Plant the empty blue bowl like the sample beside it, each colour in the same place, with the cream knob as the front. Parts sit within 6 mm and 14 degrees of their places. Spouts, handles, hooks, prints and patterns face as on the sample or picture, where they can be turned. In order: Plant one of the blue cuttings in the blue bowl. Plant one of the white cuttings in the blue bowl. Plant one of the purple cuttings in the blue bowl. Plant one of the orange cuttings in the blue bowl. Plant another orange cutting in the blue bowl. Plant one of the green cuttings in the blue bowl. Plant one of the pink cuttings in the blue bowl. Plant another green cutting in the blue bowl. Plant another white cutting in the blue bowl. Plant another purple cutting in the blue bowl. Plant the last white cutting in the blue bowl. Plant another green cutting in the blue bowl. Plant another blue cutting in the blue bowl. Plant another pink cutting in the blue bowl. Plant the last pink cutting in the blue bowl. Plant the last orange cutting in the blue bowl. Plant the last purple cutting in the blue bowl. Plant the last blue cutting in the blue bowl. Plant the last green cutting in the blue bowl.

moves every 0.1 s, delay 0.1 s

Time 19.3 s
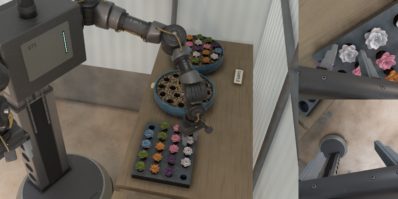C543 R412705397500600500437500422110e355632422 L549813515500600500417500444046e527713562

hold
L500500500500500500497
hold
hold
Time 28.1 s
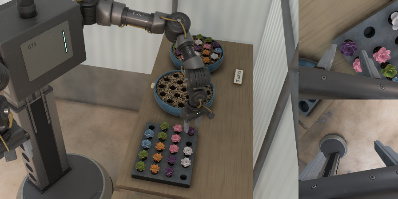C543 R412705397500600500437500422110e355631422 L552811530500600500417500444051e531710577

L500508499
L500503501500500500497
L500500501
L500499501500500500497
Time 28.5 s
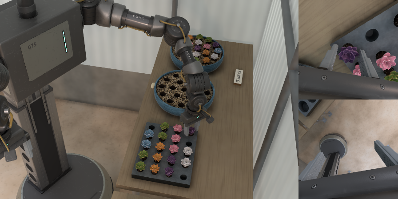C543 R412705397500600500437500422110e355631422 L552813530500600500417500444045e531712577

hold
L500500500500500500497
hold
hold
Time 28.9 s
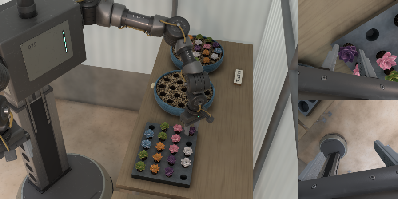C543 R412705397500600500437500422110e355631422 L552813530500600500417500444040e531712577

L500500500500500500497
hold
hold
L500500500500500500497
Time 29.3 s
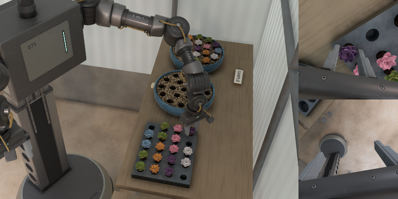C543 R412705397500600500437500422110e355631422 L552813530500600500417500444036e531712577

hold
L499496500
L499488500
L500474503499500500497e505480509
L499460508499500500496
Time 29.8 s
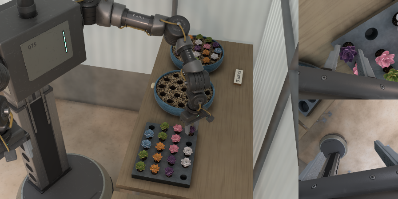C543 R412705397500600500437500422110e355631422 L552809530500600500417500444035e531709578

L497453520500500500508
L494456535500499500500
L493466548500498500508
L493475555500497501500
